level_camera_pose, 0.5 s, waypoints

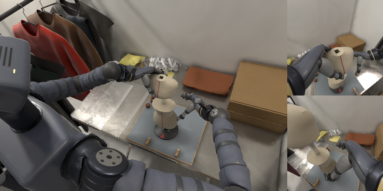R 69 747 541, -72 66 22, 28 -1 96, 96, tips 15 -18 119, 21 111 122, 4 113 122, -13 113 118, -28 111 98. L -18 622 567, 53 80 -27, -58 11 -81, 85, tips 16 4 125, 21 -98 125, 4 -95 125, -12 -90 121, -28 -104 102. Base. Camera 1005, -11 76 64, 99 14 0
R517687385428566522528499596096t500500500i500500500m500500500r500500500l500500500 L496655392553580473442511419085t500500500i500500500m500500500r500500500l500500500 B500500500

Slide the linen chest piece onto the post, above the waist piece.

Ri500503498m500501500 L496677392554580473442511419071t501456497i499527500m501513500r500505500l500499500
